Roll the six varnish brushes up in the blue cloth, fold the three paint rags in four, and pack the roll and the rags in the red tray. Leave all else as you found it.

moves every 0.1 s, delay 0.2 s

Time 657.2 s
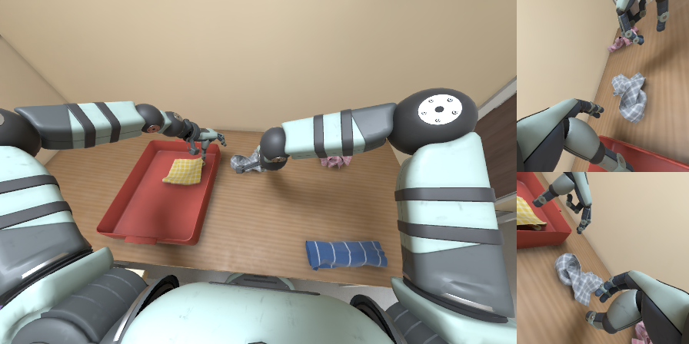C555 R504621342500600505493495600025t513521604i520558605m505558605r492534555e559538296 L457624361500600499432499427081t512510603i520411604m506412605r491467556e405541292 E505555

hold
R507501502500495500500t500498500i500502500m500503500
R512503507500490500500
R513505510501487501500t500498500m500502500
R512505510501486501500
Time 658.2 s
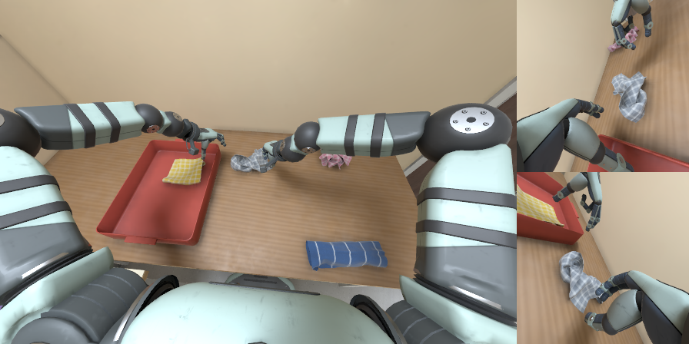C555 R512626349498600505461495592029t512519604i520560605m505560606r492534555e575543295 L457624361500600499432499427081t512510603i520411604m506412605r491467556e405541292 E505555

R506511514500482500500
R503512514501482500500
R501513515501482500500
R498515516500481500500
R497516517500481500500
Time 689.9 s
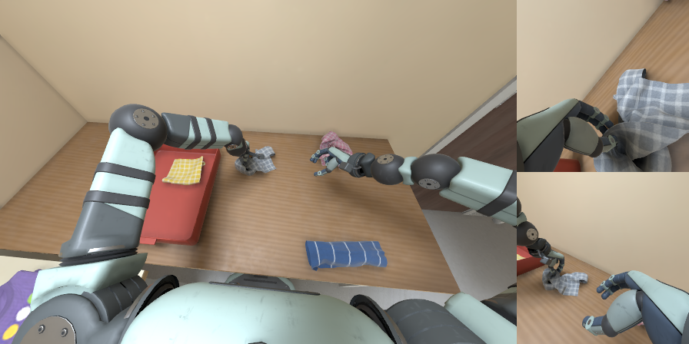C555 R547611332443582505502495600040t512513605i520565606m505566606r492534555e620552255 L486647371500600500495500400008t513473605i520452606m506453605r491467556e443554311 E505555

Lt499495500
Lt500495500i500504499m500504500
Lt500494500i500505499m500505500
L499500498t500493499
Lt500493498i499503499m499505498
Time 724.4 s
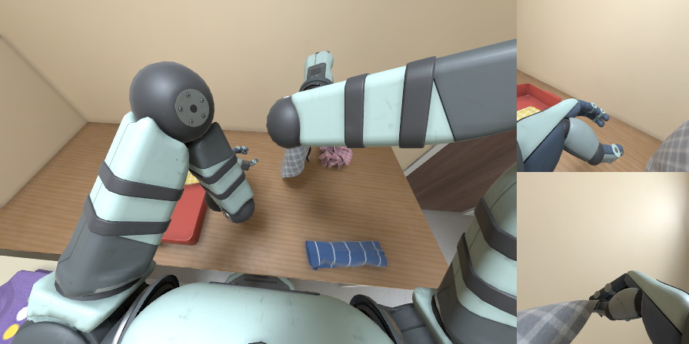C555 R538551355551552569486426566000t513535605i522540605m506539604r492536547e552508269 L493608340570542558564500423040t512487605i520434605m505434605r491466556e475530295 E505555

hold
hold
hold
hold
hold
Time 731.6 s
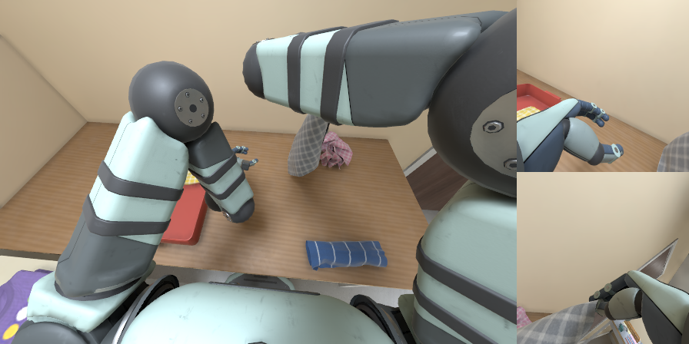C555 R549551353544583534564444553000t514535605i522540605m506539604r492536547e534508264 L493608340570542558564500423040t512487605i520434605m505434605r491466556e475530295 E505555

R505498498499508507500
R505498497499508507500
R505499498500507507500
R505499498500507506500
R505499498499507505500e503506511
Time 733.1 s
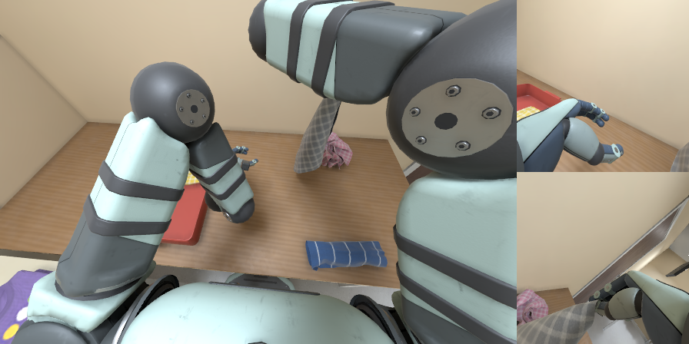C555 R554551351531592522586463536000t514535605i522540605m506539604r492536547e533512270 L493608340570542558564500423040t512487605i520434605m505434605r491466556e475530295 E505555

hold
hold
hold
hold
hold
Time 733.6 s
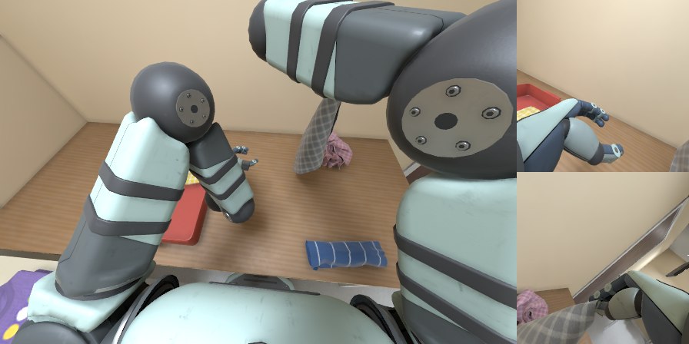C555 R554551351531592522585463536000t514535605i522540605m506539604r492536547e533512270 L493608340570542558564500423040t512487605i520434605m505434605r491466556e475530295 E505555

hold
hold
hold
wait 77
R500499498500495501500e505494493
R500499497500490501500
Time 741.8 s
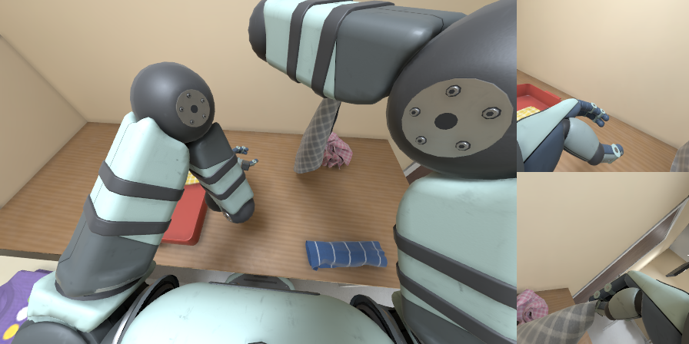C555 R554551351531592522585463536000t514535605i522540605m506539604r492536547e533512270 L493608340570542558564500423040t512487605i520434605m505434605r491466556e475530295 E505555

R500499496500488501500
R500499496500488502500e518488487
R500499497499487502500
R499500497499486502500
R499500497499486502500e528492491
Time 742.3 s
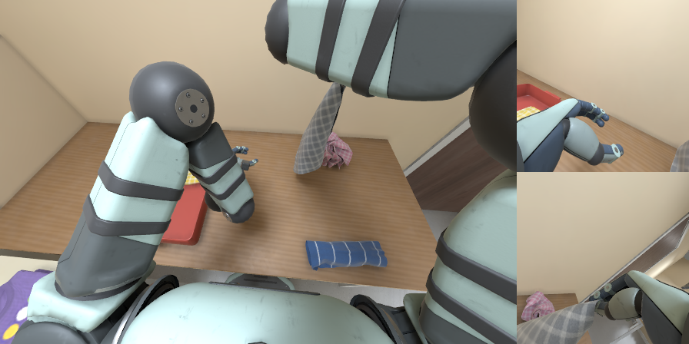C555 R553551351525593527579464550000t514535605i522540605m506540604r492536547e539506264 L493608340570542558564500423040t512487605i520434605m505434605r491466556e475530295 E505555

R499499497500486502500
R499498497500485502500
R499499496499484502500
R498499496499484502500e533500494
R498499496500484502500e534503496
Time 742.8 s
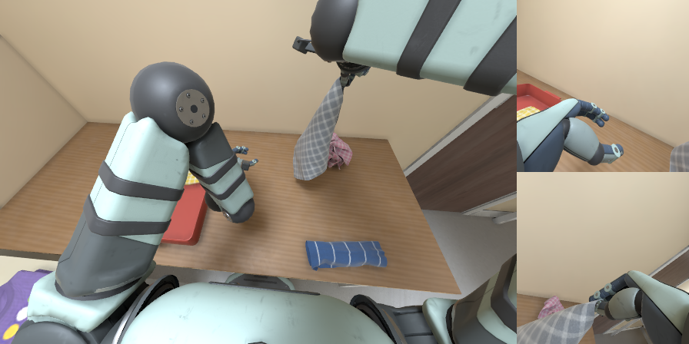C555 R552551350514594531564468570000t514535605i522540605m506540605r492536547e554502257 L493608340570542558564500423040t512487605i520434605m505434605r491466556e475530295 E505555

R498499497500484502500e535505497
R498499497499483501500e537508499
R498499497499482502500e539512501
R498499496499482502500e538515501
R498499496500483502500e533515500
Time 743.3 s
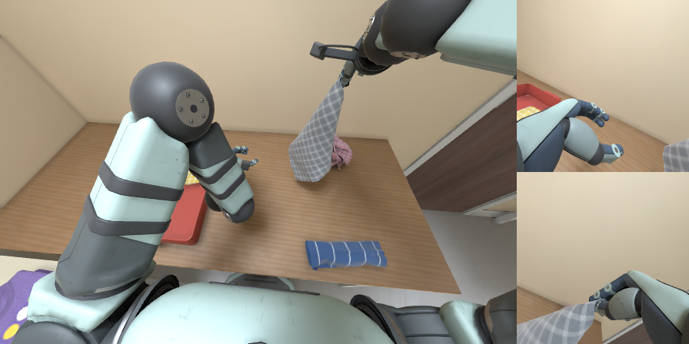C555 R551551349501595532540470587000t513535605i522540605m506540604r492536547e573503253 L493608340570542558564500423040t512487605i520434605m505434605r491466556e475530295 E505555

R497499496500483502500e531516502
R497499497499482502500e530519504
R497499497499482502500
R497499497499482501500
R496498496499482500500
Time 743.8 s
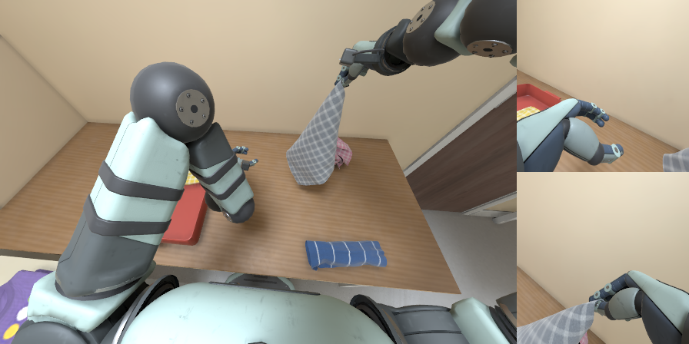C555 R549551348487595528510473596000t514535605i522540605m506540604r492536547e592512253 L493608340570542558564500423040t512487605i520434605m505434605r491466556e475530295 E505555

R496499496500482499500
R496499496500482498500
R496499496500482497500
R495500497501482496500
R495500497501482496500
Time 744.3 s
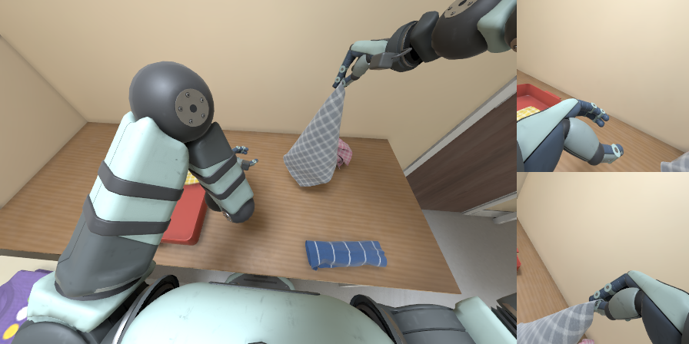C555 R548551346479595521476474594000t514535605i522540605m506540605r492536547e600518253 L493608340570542558564500423040t512487605i520434605m505434605r491466556e474530295 E505555

R495499496500483497500
R495499495500483497500
R495499496501483497500
R494499496501484497500
R494499496500484497500
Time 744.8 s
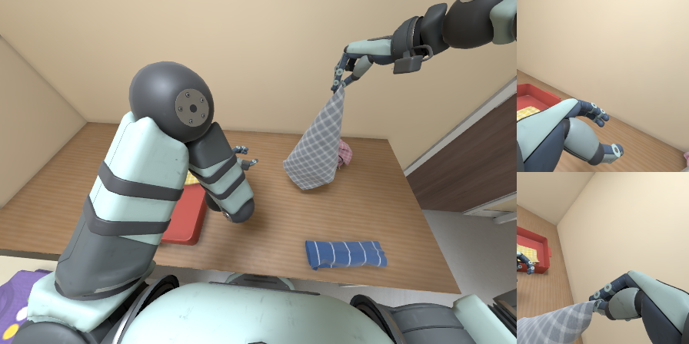C555 R546551344479597515445476580000t513536605i522540605m506540605r492536547e601520255 L493608340570542558564500423040t512487605i520434605m505434605r491466556e474530295 E505555

R495499496500484497500
R495499496500485497500
R495499496500485497500
R495500496500485497500
R495500496501486497500
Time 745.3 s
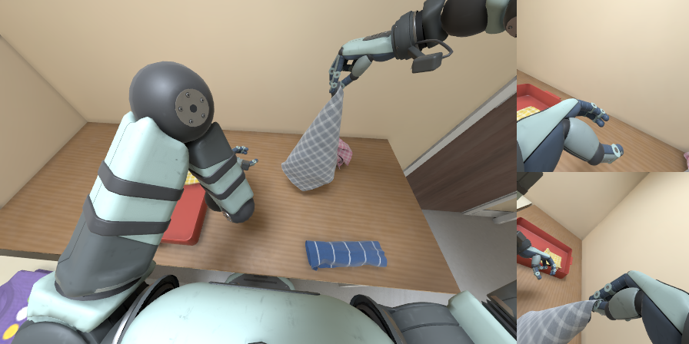C555 R544551343481598510422479559000t513536605i522540605m506540605r492536547e599520259 L493608340570542558564500423040t512487605i520434605m505434605r491466556e474530295 E505555

R494499496501487497500
R495499496500487498500
R495499496500488498500
R495500497500489497500
R496499497500489498500
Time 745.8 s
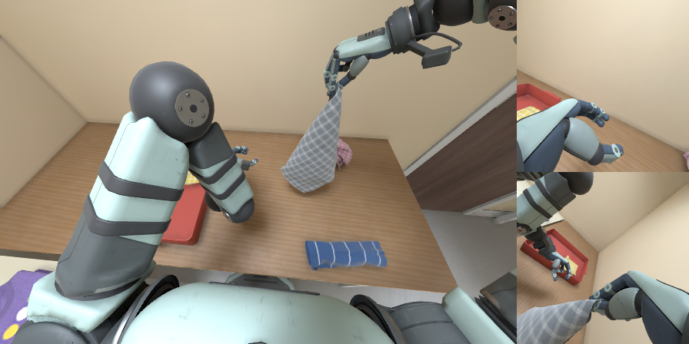C555 R541551341484599505408483536000t513536605i522540605m506540605r492536547e595519263 L493608340570542558564500423040t512487605i520434605m505434605r491466556e474530295 E505555

R497499497500493499500
hold
hold
hold
hold
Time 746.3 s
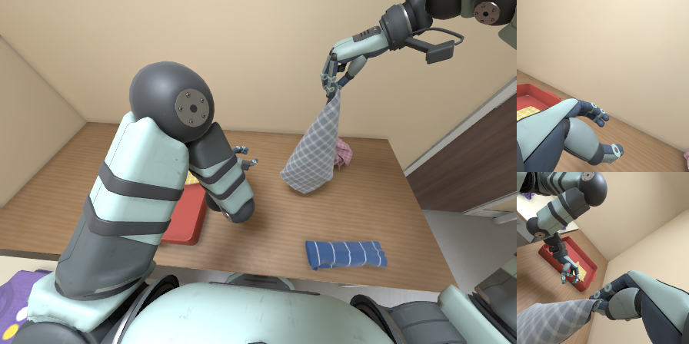C555 R540551340486599503404486522000t513536605i522540605m506540605r492536547e592519266 L493608340570542558564500423040t512487605i520434605m505434605r491466556e475530294 E505555

hold
hold
hold
hold
R498500499
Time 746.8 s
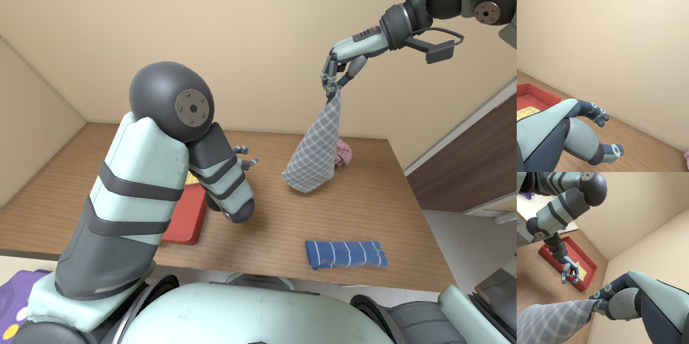C555 R540551340486599503404486522000t513536605i522540605m506540605r492536547e592519266 L493608340570542558564500423040t512487605i520434605m505434605r491466556e474530294 E505555

hold
hold
R498499498
hold
hold
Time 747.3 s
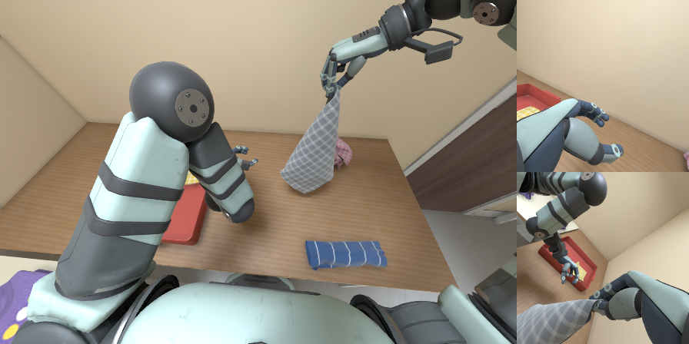C555 R540551340486599503404485522000t513536605i522540605m506540605r492536547e591519266 L493608340570542558564500423040t512487605i520434605m505434605r491466556e474530294 E505555

R499499499
hold
hold
hold
hold
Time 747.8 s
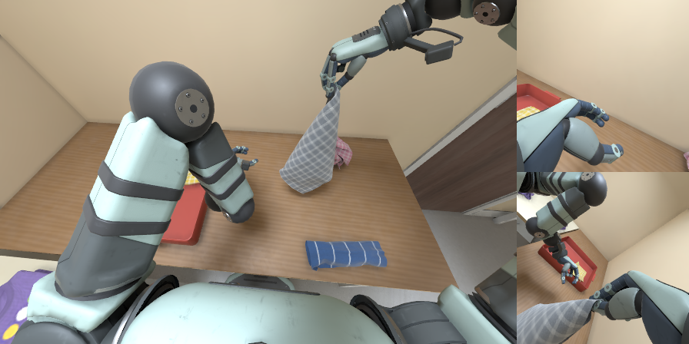C555 R540551340486599503404485522000t513536605i522540605m506540605r492536547e591519266 L493608340570542558564500423040t512487605i520434605m505434605r491466556e474530295 E505555

hold
hold
hold
hold
hold
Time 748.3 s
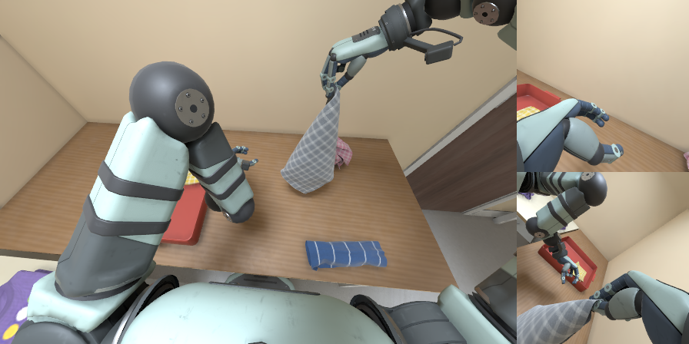C555 R540551340486599503404485522000t513536605i522540605m506540605r492536547e591519266 L493608340570542558564500423040t512487605i520434605m505434605r491466556e474530295 E505555

hold
hold
hold
hold
hold
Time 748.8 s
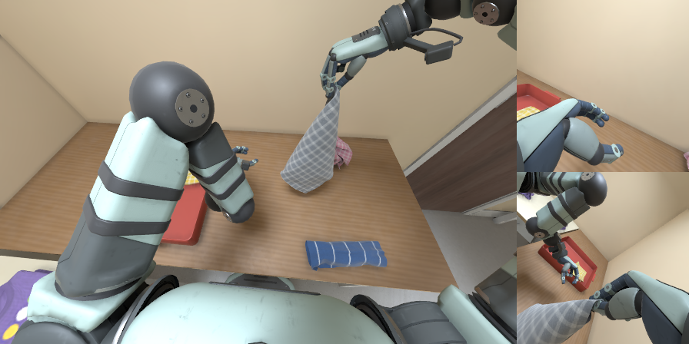C555 R540551340486599503404485522000t513536605i522540605m506540605r492536547e591519266 L493608340570542558564500423040t512487605i520434605m505434605r491466556e474530295 E505555

hold
hold
hold
hold
hold
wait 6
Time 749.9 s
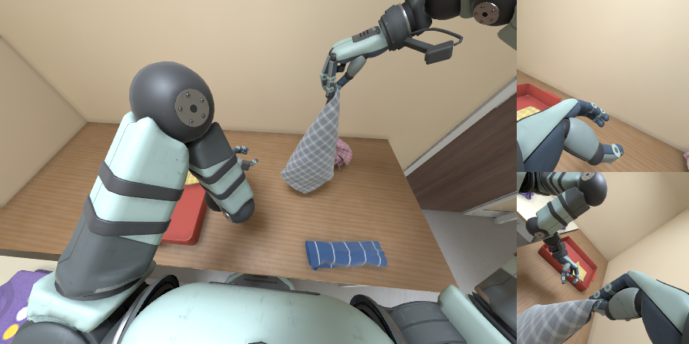C555 R540551340486599503404485522000t513536605i522540605m506540605r492536547e591519266 L493608340570542558564500423040t512487605i520434605m505434605r491466556e474530295 E505555

hold
hold
hold
hold
hold
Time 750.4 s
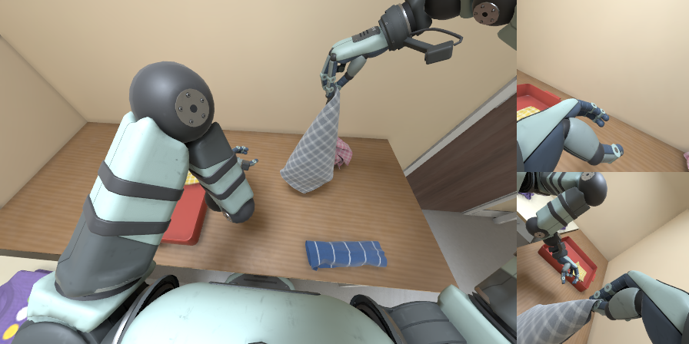C555 R540551340486599503404485522000t513536605i522540605m506540605r492536547e591519266 L493608340570542558564500423040t512487605i520434605m505434605r491466556e474530295 E505555

hold
hold
hold
hold
hold
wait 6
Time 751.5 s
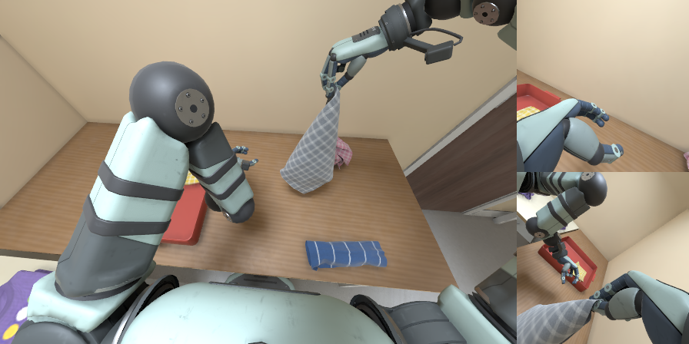C555 R540551340486599503404485522000t513536605i522540605m506540605r492536547e591519266 L493608340570542558564500423040t512487605i520434605m505434605r491466556e474530295 E505555

hold
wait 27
R498499498501496499500
R498499497502491499500
R499500496502489499500
R499500496502489499500
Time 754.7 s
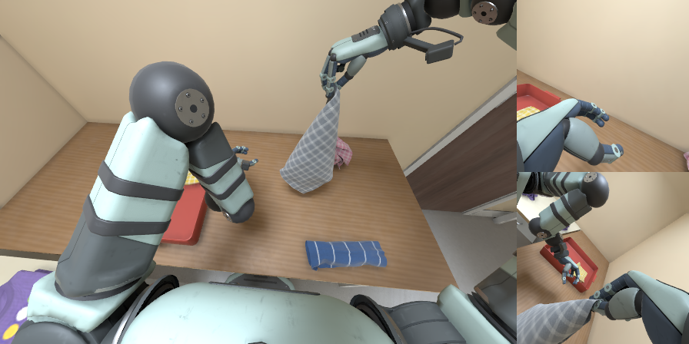C555 R540551340486599504403486518000t513536605i522540605m506540605r492536547e591519266 L493608340570542558564500423040t512487605i520434605m505434605r491466556e474530295 E505555

R499499496502488499500
R498499496502487499500
R498499496503486499500
R498499495503486499500
R498500495503486499500
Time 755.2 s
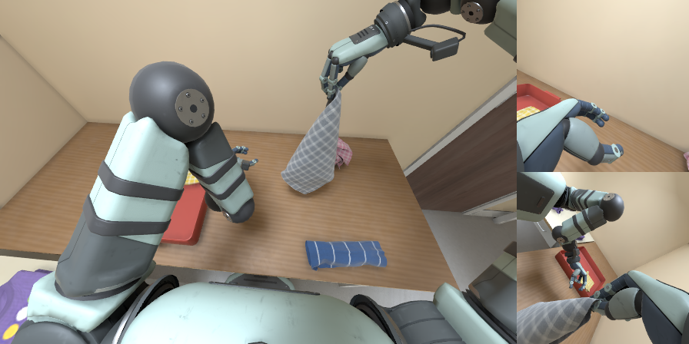C555 R540551338487599505401487495000t513536605i522540605m506540605r492536547e589519269 L493608340570542558564500423040t512487605i520434605m505434605r491466556e474530295 E505555

R499500495503486499500
R499499495502485499500
R498499496502485499500
R498500496503485499500
R499500495503485499500
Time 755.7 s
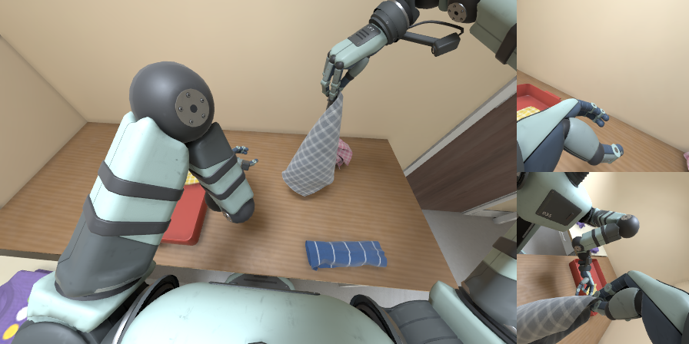C555 R540551336487599506406490467000t513536605i522540605m506540605r492536547e585520273 L493608340570542558564500423040t512487605i520434605m505434605r491466556e474530294 E505555

R499499495503485499500
R498499495503485499500
R498499495503485498500e488500507
R498500495503486498500e488499506
R498499496502487499500
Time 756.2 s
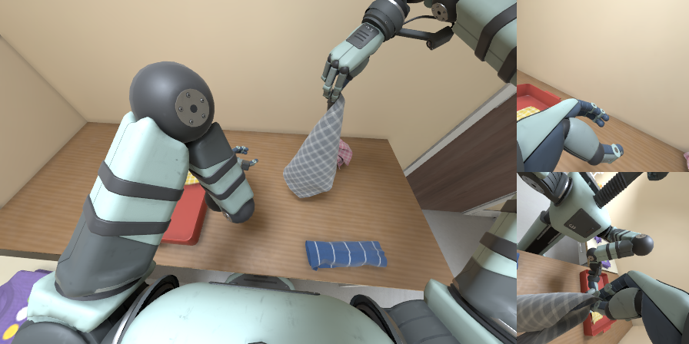C555 R539551335486599508420494441000t513536605i522540605m506540605r492536547e582521276 L493608340570542558564500423040t512487605i520434605m505434605r491466556e474530294 E505555

R499499496502487499500
R499499496503488499500
R499500496502488499500
R499500496502489499500
R499500496502491499500
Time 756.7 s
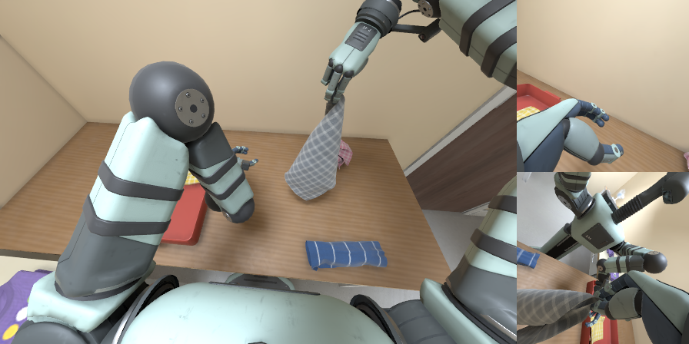C555 R539551333486599509436499423000t513536605i522540605m506540605r492536547e577520278 L493608340570542558564500423040t512487605i520434605m505434605r491466556e475530294 E505555

R499499497501494500500
hold
hold
hold
hold
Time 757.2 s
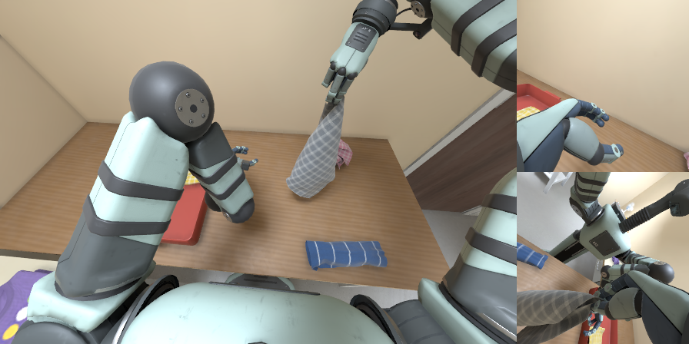C555 R539551332486598510446500416000t513536605i522540605m506540605r492536547e576521280 L493608340570542558564500423040t512487605i520434605m505434605r491466556e475530294 E505555

hold
hold
hold
hold
hold
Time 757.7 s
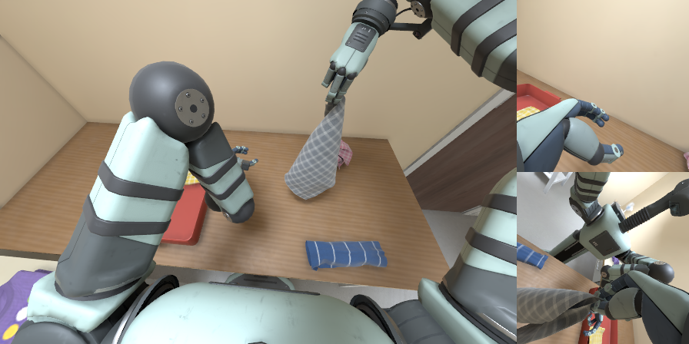C555 R539551332486598510446500416000t513536605i522540605m506540605r492536547e575521280 L493608340570542558564500423040t512487605i520434605m505434605r491466556e475530294 E505555

hold
hold
hold
hold
hold
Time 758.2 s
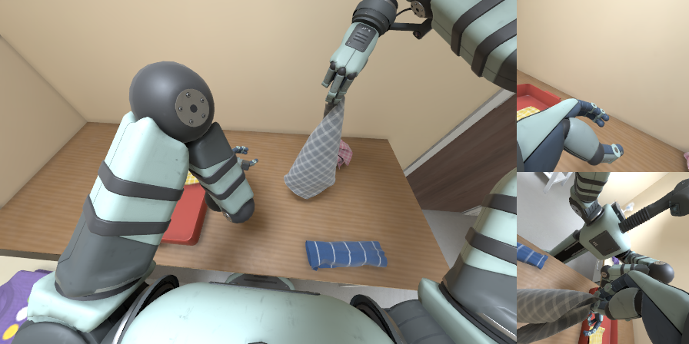C555 R539551332486598510446500416000t513536605i522540605m506540605r492536547e576521280 L493608340570542558564500423040t512487605i520434605m505434605r491466556e475530294 E505555

hold
hold
hold
hold
hold
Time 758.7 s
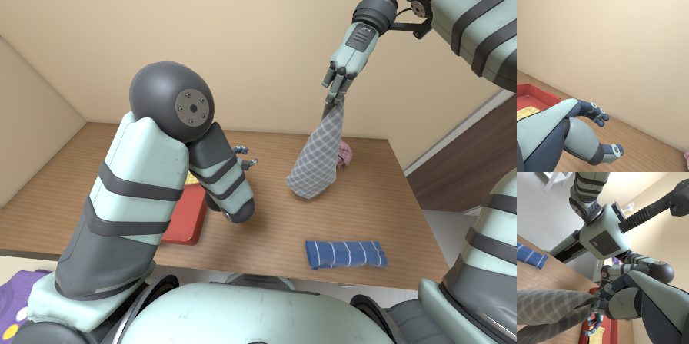C555 R539551332486598510446500416000t513536605i522540605m506540605r492536547e575521280 L493608340570542558564500423040t512487605i520434605m505434605r491466556e475530294 E505555

hold
hold
hold
hold
hold
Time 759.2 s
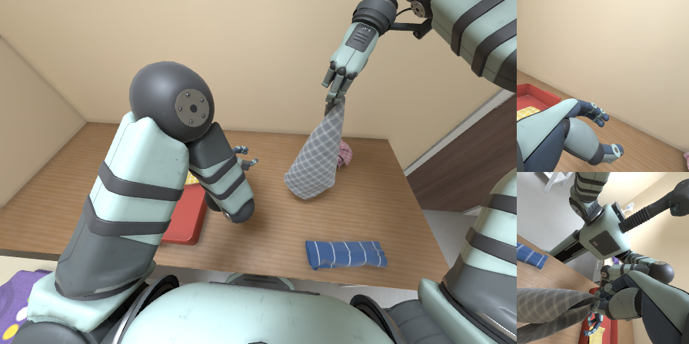C555 R539551332486598510446500416000t513536605i522540605m506540605r492536547e575521280 L493608340570542558564500423040t512487605i520434605m505434605r491466556e475530294 E505555

hold
hold
hold
hold
hold
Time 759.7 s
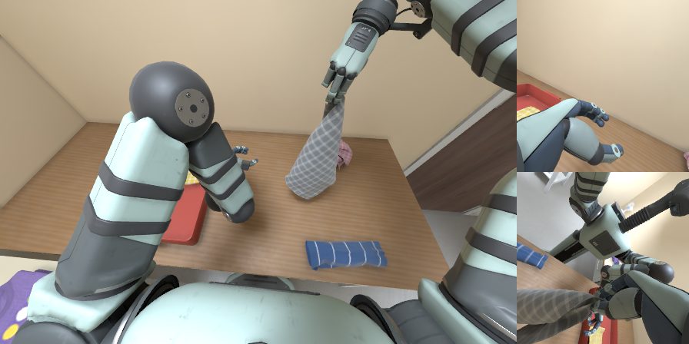C555 R539551332486598510446500416000t513536605i522540605m506540605r492536547e575521280 L493608340570542558564500423040t512487605i520434605m505434605r491466556e475530294 E505555

hold
hold
hold
hold
hold
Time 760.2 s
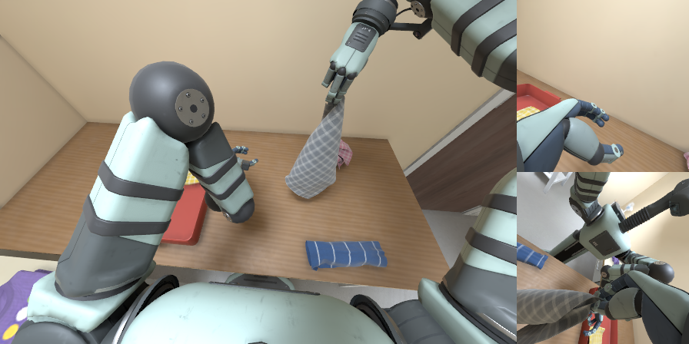C555 R539551332486598510446500416000t513536605i522540605m506540605r492536547e575521280 L493608340570542558564500423040t512487605i520434605m505434605r491466556e475530294 E505555

hold
hold
hold
hold
hold
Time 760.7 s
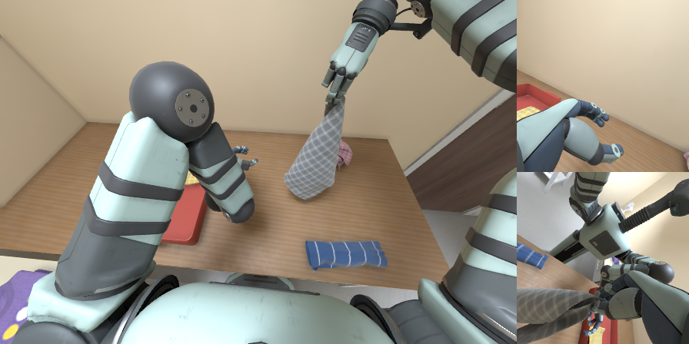C555 R539551332486598510446500416000t513536605i522540605m506540605r492536547e575521280 L493608340570542558564500423040t512487605i520434605m505434605r491466556e475530294 E505555

hold
hold
hold
hold
hold
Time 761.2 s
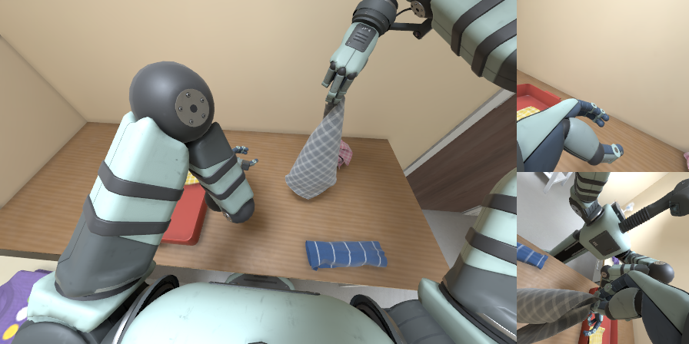C555 R539551332486598510446500416000t513536605i522540605m506540605r492536547e575521280 L493608340570542558564500423040t512487605i520434605m505434605r491466556e475530294 E505555

hold
hold
hold
hold
hold
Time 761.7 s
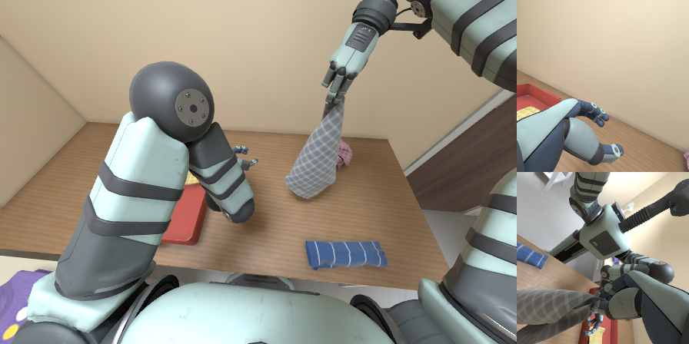C555 R539551332486598510446500416000t513536605i522540605m506540605r492536547e575521280 L493608340570542558564500423040t512487605i520434605m505434605r491466556e475530294 E505555

hold
hold
hold
hold
hold
